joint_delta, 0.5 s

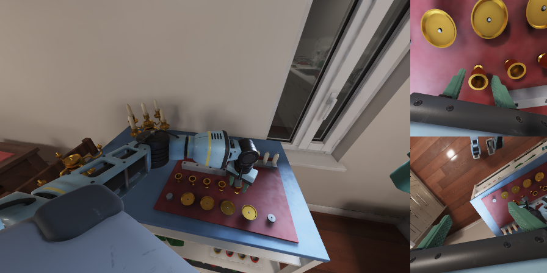R joints 139 34 -67 109 127 -115 88, 335 -147 480, 0 0 -100, 0 100 0, 110. L joints 95 21 -89 79 76 -82 53, 544 97 56, 1 0 -100, 10 99 0, 51. Torso joints 451. Base. Head 30 36. Camera 163 44 591, 70 40 -59, 50 -87 0

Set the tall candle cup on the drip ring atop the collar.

L501500501501500499500449
